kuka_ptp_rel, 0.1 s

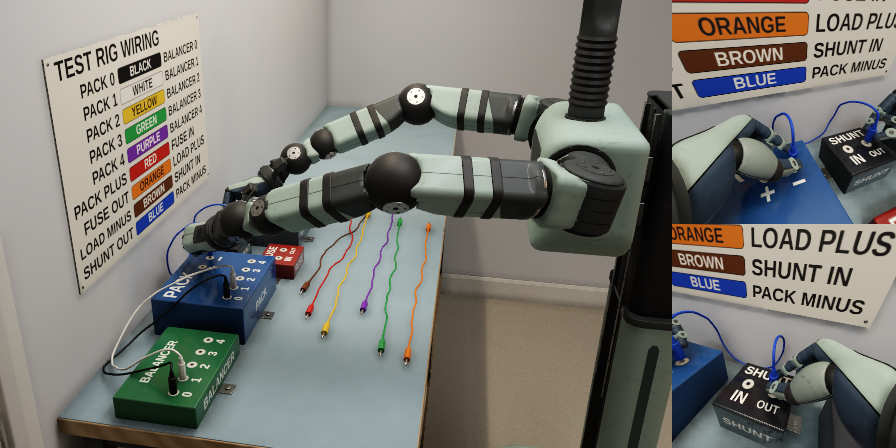R joints 99 10 36 48 -7 -12 4, 743 -46 90, 11 69 -72, 99 -9 7, 2, tips 14 30 105, 13 51 107, 5 38 53, -9 36 47. L joints 101 19 38 51 -6 -19 0, 733 109 103, 7 -71 -71, -100 -8 -1, 2, tips 13 -30 105, 13 -51 106, 6 -38 53, -8 -36 47. Torso joints 685. Base. Camera 265 1253 678, 17 -90 -40, -98 -19 1

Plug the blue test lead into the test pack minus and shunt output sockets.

R: PTP_REL {A1 1.60, A2 -1.70, A3 -1.00, A4 -0.19, A5 2.76, A6 -1.10, A7 0.40}
R: GRIP(1.9)
R: SET_thumb({thumb_x -0.4, thumb_y -1.2, thumb_z 0.1})
L: PTP_REL {A1 1.92, A2 -1.40, A3 -1.21, A4 0.79, A5 2.26, A6 0.24, A7 0.07}
L: GRIP(2.9)
L: SET_thumb({thumb_x 0.1, thumb_y 1.2, thumb_z 0.2})
